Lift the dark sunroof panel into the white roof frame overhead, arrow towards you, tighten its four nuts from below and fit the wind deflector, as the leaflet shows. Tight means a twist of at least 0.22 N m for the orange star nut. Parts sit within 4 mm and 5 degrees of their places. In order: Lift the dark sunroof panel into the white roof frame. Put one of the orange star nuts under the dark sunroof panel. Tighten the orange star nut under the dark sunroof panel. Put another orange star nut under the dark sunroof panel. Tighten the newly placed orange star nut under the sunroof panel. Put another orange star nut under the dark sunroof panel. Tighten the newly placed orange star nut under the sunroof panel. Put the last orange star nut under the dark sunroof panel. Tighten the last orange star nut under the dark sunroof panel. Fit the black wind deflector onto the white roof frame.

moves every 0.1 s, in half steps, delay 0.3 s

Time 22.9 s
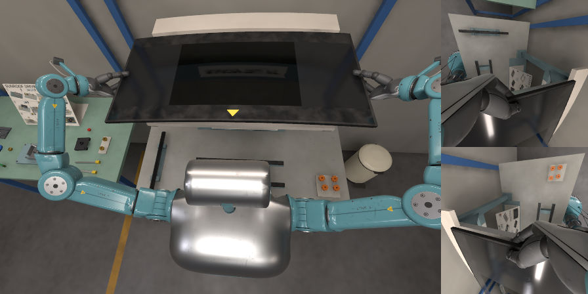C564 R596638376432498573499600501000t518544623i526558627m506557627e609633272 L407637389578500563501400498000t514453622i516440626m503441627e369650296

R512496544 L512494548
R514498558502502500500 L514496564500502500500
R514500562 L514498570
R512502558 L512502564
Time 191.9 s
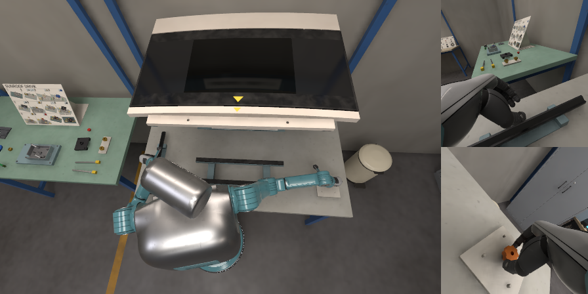C564 R634823340500600500600500509016t515525624i515569625m506544570e540783327 L370800382503585552600501493023t515472624i522434625m504435626e363788296

hold
R500498500m500500497
hold
hold
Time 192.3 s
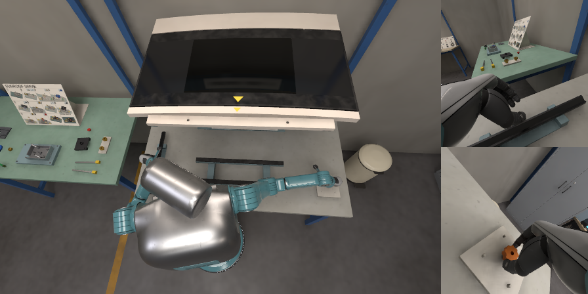C564 R634823340500600500600500509016t515526624i515569625m507544566e540783327 L370800382503585552600501493023t515472624i522434625m504435626e363788296

Rm500501498
hold
hold
R501492502
R501482502
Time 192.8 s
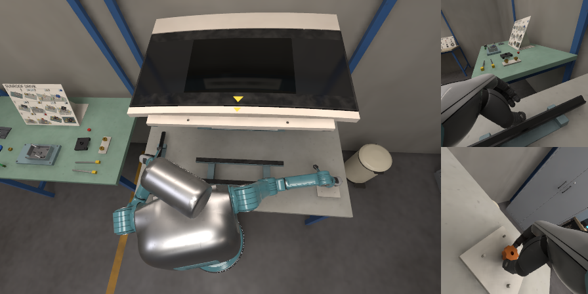C564 R634823340500600500600500509016t515526624i515569625m507545563e540783327 L370800382503585552600501493023t515472624i522434625m504435626e363788296

R500468500497498499500
R500454500494496497500
R503442501487492494500
R504436500479488492500
